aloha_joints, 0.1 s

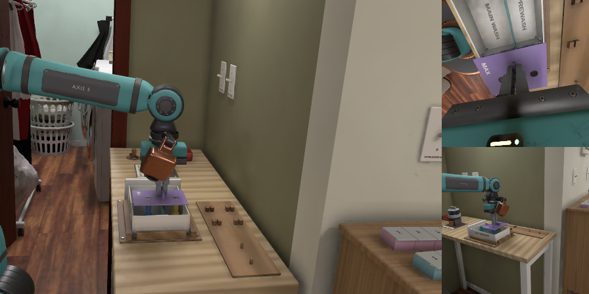R joints 31 -19 117 0 82 82, 404 -207 98, 0 1 -100, 92 -39 0, 5. Camera -148 -1137 500, 60 76 -25, 80 -60 9
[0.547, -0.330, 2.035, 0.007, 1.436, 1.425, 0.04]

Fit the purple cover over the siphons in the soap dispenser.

[0.546, -0.325, 2.047, 0.007, 1.419, 1.427, 0.00]
